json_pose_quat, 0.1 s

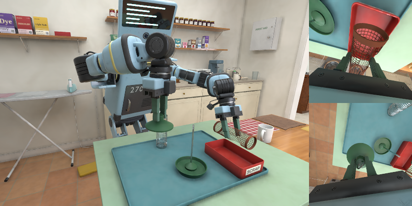R 625 -277 269, -1 0 -100, -26 97 0, 27. L 699 60 135, 38 -14 -91, 22 97 -6, 55. Base. Camera 1006 -586 439, -77 58 -25, 60 80 0
{"right": {"position": [0.625, -0.277, 0.269], "rotation": [0.004, 0.132, -0.991, 0.000], "gripper": 0.027}, "left": {"position": [0.699, 0.060, 0.135], "rotation": [0.200, 0.102, 0.973, -0.050], "gripper": 0.055}, "base": [0.000, 0.000, 0.000]}

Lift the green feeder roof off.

{"right": {"position": [0.625, -0.278, 0.269], "gripper": 0.000}, "left": {"position": [0.701, 0.064, 0.128], "rotation": [0.214, 0.131, 0.967, -0.034], "gripper": 0.045}}
